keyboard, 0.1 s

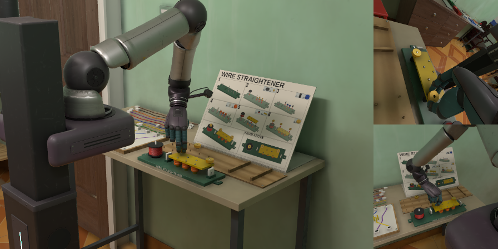R -16 575 1577, 0 100 0, -5 0 -100, 18, tips 15 28 124, 24 60 125, 7 63 125, -10 43 56, -22 42 51. Base. Camera 632, 0 30 95, 100 0 0

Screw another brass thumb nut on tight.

> a1 e11 x15
